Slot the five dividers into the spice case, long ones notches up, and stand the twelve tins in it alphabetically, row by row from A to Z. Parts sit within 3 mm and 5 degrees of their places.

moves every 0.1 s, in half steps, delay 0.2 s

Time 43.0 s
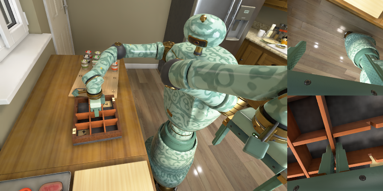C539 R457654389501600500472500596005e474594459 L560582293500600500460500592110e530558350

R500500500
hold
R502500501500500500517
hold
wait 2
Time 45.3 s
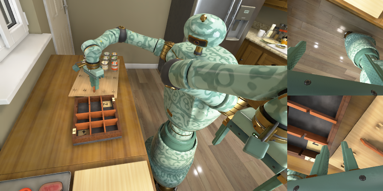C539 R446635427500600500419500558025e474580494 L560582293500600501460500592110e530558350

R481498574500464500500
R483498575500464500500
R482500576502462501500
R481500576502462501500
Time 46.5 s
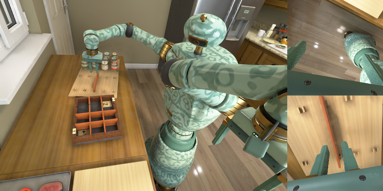C539 R436640467500600500400500492025e485582520 L560582293500600500460500592110e530558350

R502500501
hold
R503504499
R508522501
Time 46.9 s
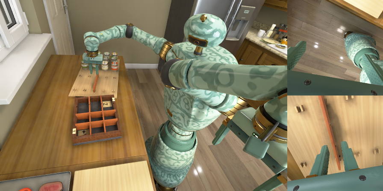C539 R436641467500600500400500491025e485582520 L560582293500600500460500592110e530558350

R516542501
R514562503
R506568502
R502552501
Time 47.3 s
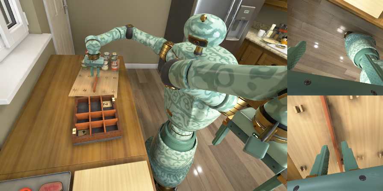C539 R438649467500600500400500492025e485586521 L560582293500600500460500592110e530558350

R500528500
R502510501
hold
hold
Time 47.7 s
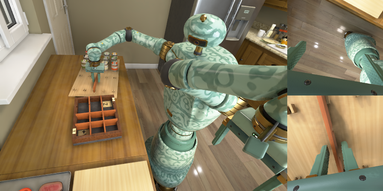C539 R438657467500600500400500492025e485589521 L560582293500600500460500592110e530558350

R500498500500500500475
hold
hold
hold
hold
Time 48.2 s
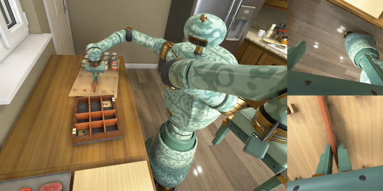C539 R438657467500600500400500492005e485589521 L560582293500600500460500592110e530558350

hold
R502476501
R501452496500502500500
R504430482500510500500
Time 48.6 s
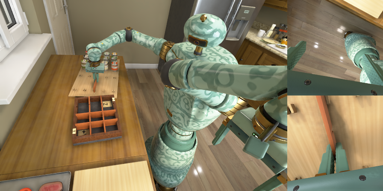C539 R438656467500600500400500492005e485588521 L560582293500600500460500592110e530558350

R509424467500520500500
R512440453502528501500
R513466443502534501500
R512484439502538501500
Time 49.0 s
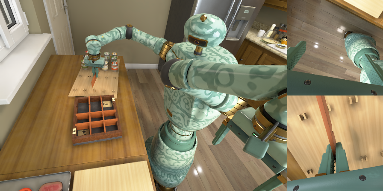C539 R439642461500600500400500504005e484583518 L560582293500600500460500592110e530558350

R514490439500538500500
R514494439501538498500
R514498439501538498500
R515500437500538500500
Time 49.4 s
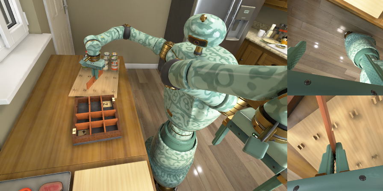C539 R442639448500600502405500531005e479582510 L560582293500600500460500592110e530558350

R514500439500538500500
R514498439500538500500
R514498439500538500500
R515498437502538501500
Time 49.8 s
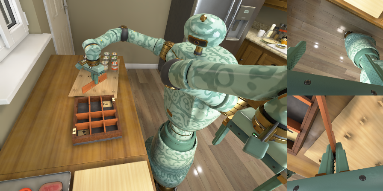C539 R445639436502600502417500556005e476583500 L560582293500600500460500592110e530558350

R514500439501538498500
R516500440501538498500
R514498439500538500500
R515498437500538500500
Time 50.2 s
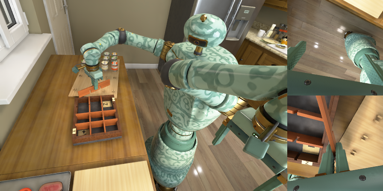C539 R448640423503600503436500577005e473584489 L560582293500600500460500592110e530558350

R517500438500538500500
R516500442500536500500
R512500445500534500500
R510508459501526498500
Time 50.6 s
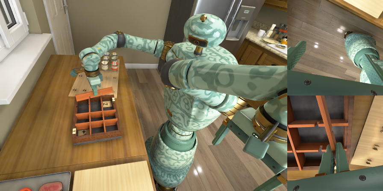C539 R451640410504600503459499591005e472585477 L560582293500600500460500592110e530558350

R506512475500516500500
R503508491
hold
hold
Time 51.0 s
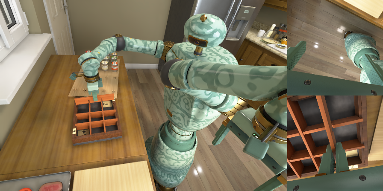C539 R452641404505600502472499596005e472587472 L560582293500600500460500592110e530558350

hold
R500506500
R500512500500502500500
R502520501
R502520501
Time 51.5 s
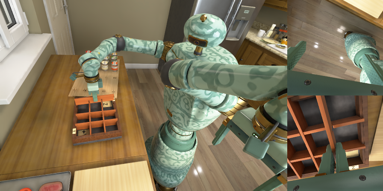C539 R452642404505600502472499596005e472588472 L560582293500600500460500592110e530558350

R500514500
R498506499
R498506499499500504500
R502510501497500508500
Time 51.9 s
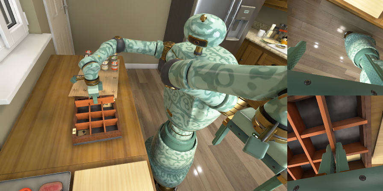C539 R452646404505600502472499596005e472590472 L560582293500600500460500592110e530558350

R502518501
R502524501
R502526501499500502500
R502524501
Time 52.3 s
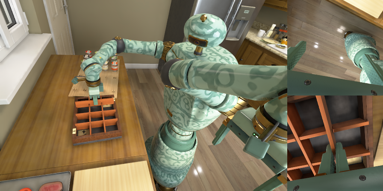C539 R452649404501600501472499596005e472592473 L560582293500600500460500592110e530558350

R502520501
R500512500
R500506500
hold
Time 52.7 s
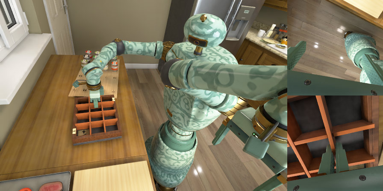C539 R452654404501600501472499596005e472595473 L560582293500600500460500592110e530558350

hold
R502500501501500498517
hold
hold
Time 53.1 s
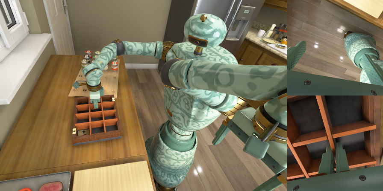C539 R452654404500600501472499596005e472595473 L560582293500600500460500592110e530558350

hold
R502486501
R500464500
R501436503
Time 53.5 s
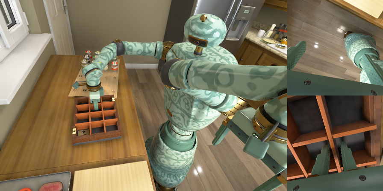C539 R452654404501600501472499596022e472594473 L560582293500600500460500592110e530558350

R502410507499498502500
R502414530499496504500
R502440568498492506500
R503472598498488506500
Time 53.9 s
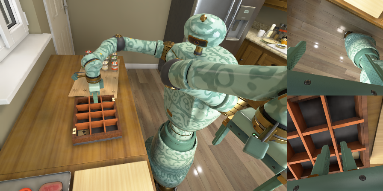C539 R452638406499600500471499596022e472585476 L560582293500600501460500592110e530558350

R503490609497488508500
R506498612497488508506
R506500612497488508500
R504500611497486508512
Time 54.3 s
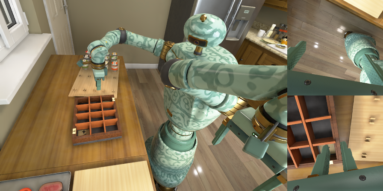C539 R453634427494600498463500593029e475583498 L560582293500600501460500592110e530558350

R504500611497486508500
R504500611497488508512
R506500612498488506500
R504500611497488508508
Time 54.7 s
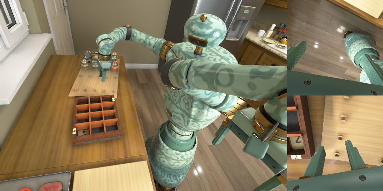C539 R453634450488599494455500589053e485585521 L560582293500600501460500592110e530558350

R504500611497486508500
R506500612497486508500
R507500610496488507500
R505500609496488507500
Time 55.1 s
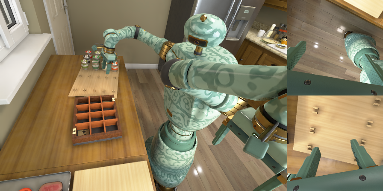C539 R454634473484598490446500584061e502589539 L560582293500600501460500592110e530558350

R505500609496488507500
R505500609496488507500e583524541
R505498609496488507500e578524533
R506498608496488507500e573524523
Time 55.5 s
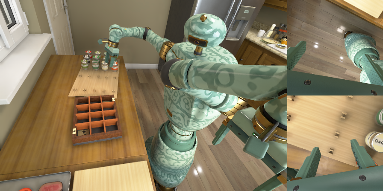C539 R455634495480597484439500579061e521594550 L560582293500600500460500592110e530558350

R507498610496488507500e566518516
R507500610496488505500e557518513
R505500609496488505500
R504504605496488507500
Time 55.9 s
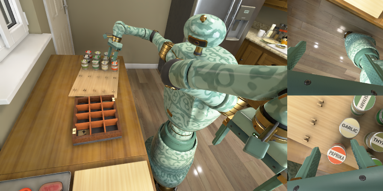C539 R456634518477595478432500573061e535598554 L560582293500600501460500592110e530558350

R506510601496488507500
R505520578496490505500
R504530539
R501528511
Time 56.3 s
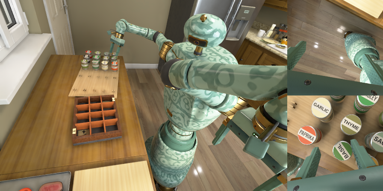C539 R456636538475593472426500567061e541599555 L560582293500600500460500592110e530558350

R500514500
hold
hold
hold
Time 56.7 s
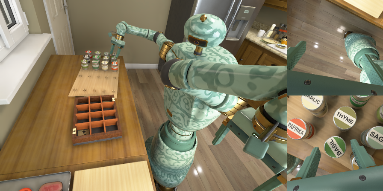C539 R456640539475593472426500567061e542599555 L560582293500600500460500592110e530558350

R501512496e498512499
R502526494
R501534496
R500532500
R500524500
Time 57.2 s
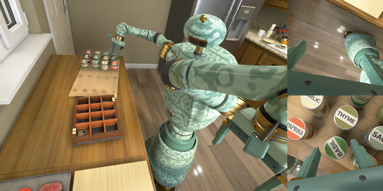C539 R456644539475593472426500567061e542601555 L560582293500600500460500592110e530558350

R500514500500500500460
R502506501500500500460
R502500501500500500460
R502500501500500500490
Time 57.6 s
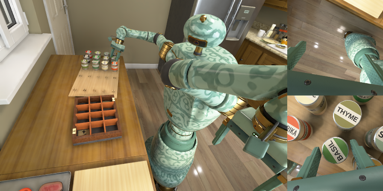C539 R456648539475593472426500567047e543602555 L560582293500600500460500592110e530558350

R502500501500500500490
R502500501500500500490
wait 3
R502478501
R501450498
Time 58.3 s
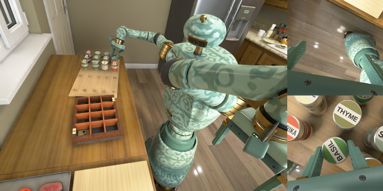C539 R456648539475593472426500567047e543602555 L560582293500600500460500592110e530558350

R500418494
R499402485e481480500
R498414455500498500500e475488498
R495438420e472494497
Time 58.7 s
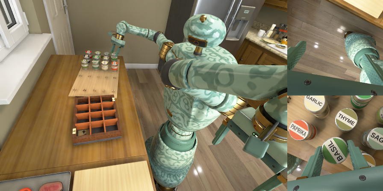C539 R456634538475593472426500567047e541598555 L560582293500600500460500592110e530558350

R494468394500496500500e468494495
R492484385e464494494
R494494386498496499500e456498493
R494498386498496499500
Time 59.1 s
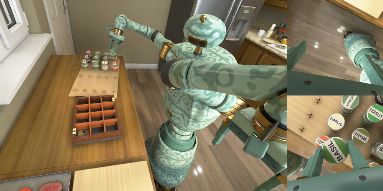C539 R455625518475593473425499566047e535597554 L560582293500600500460500592110e530558350

R492498385
R495500384498496499500
R493498384
R494498386497496501500
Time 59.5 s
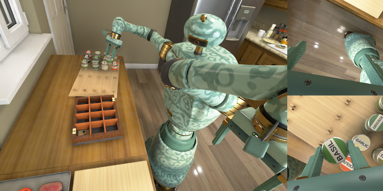C539 R454625495476593472423500564047e524594551 L560582293500600500460500592110e530558350

R494498386499496502500
R495498384
R493498384498496499500
R493498384
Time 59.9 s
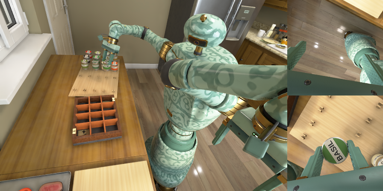C539 R453625471477593472422500562047e508590544 L560582293500600500460500592110e530558350

R494498386497496501500e426474437
R495498384499496502500
R493498384499496502500
R493500384
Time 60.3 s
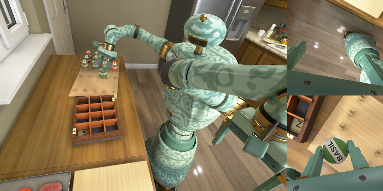C539 R452625448478593471420500560047e492585530 L560582293500600500460500592110e530558350

R494498386497496501500
R494496388
R494496386497496501500
R492498385
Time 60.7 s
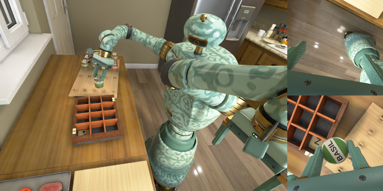C539 R451625424478593470419500558047e480582511 L560582293500600500460500592110e530558350

R492500385499496502500e470486390
R492498385
R494496386499498502500
R494498386497496501500
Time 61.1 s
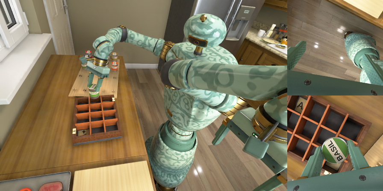C539 R450625401479593470417500556047e473580488 L560582293500600500460500592110e530558350

R492498385
R492498387499498502500
R493496390499498502500
R495498397499496502500
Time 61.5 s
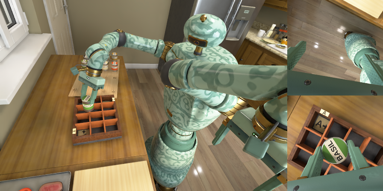C539 R448625377480593469416500555047e474580465 L560582293500600500460500592110e530558350

R496506425
R496512456
R496508482
hold
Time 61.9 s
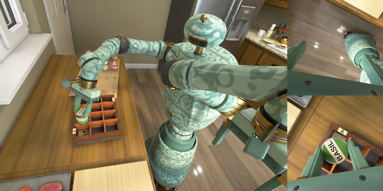C539 R448627361481593469415500553047e478581448 L560582293500600500460500592110e530558350

R500498500
hold
R500502500
R499524502
R501548503
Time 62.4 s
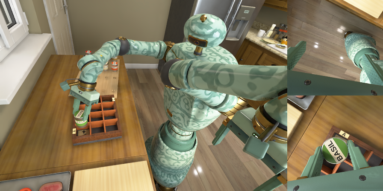C539 R448627360480593469415500553047e479581447 L560582293500600500460500592110e530558350

R501566503
R499568502
R501556503
R502538501
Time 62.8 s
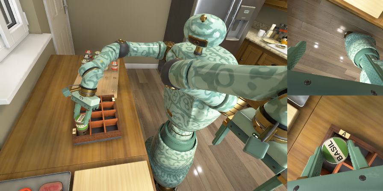C539 R447638360480593469415500553047e478588447 L560582293500600500460500592110e530558350

R502520501
R502510501
R502504501
R502502501500500500511
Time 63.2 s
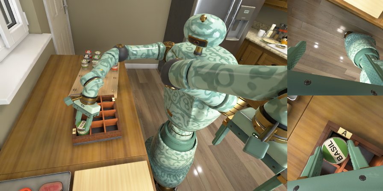C539 R447645360480593469415500553047e477592447 L560582293500600500460500592110e530558350

hold
hold
hold
hold
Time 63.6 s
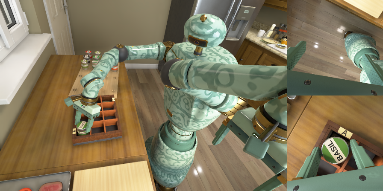C539 R448646360480593469415500553058e477592447 L560582293500600500460500592110e530558350

hold
R499474502
R497452508
R490444541497506501500
R484454577497514501500
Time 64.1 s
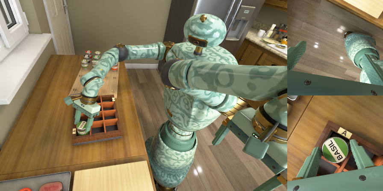C539 R447641361480593469415500553058e477589448 L560582293500600500460500592110e530558350

R475472604497518501500
R474488614498520499500
R473498617500520500500
R475500618500520500500
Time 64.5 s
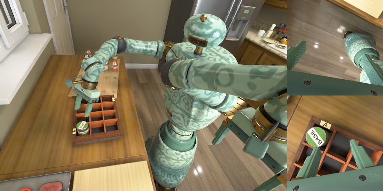C539 R443635379475592469422500563058e473585467 L560582293500600501460500592110e530558350

R475500616499520502500
R475500618499522502500
R473500617500522500500
R473500617500520500503
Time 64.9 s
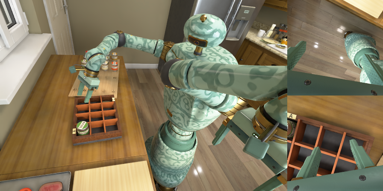C539 R437635403470591472432500573058e473585488 L560582293500600501460500592110e530558350

R473500617499520502500
R475500616499520502500
R475500616499520502500
R475500616499520502500
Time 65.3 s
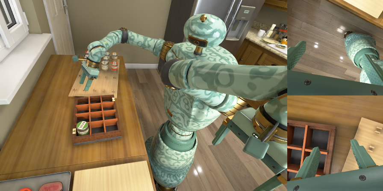C539 R431635427465591476443500582061e478586507 L560582293500600501460500592110e530558350

R473500616499520502500
R473498616500520500500
R473498616499522502500
R475498616499522502500
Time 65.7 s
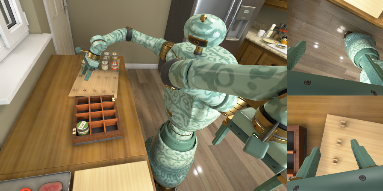C539 R425635451461590480456500590061e486588523 L560582293500600501460500592110e530558350

R475500616501520503500
R475498616501520503500
R475498616501520503500
R475498616499520502500
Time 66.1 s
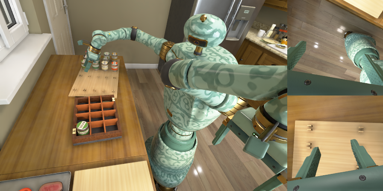C539 R420635475457589486469500595061e495590533 L560582293500600501460500592110e530558350

R475500616499520502500
R475500616501520503500
R475498616501520503500
R476498614501522504500
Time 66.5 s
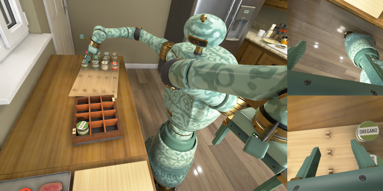C539 R414635499454589492483500599061e502591539 L560582293500600500460500592110e530558350

R477498617501522504500
R476498614501520503500
R475498616501520503500
R476500614501520503500
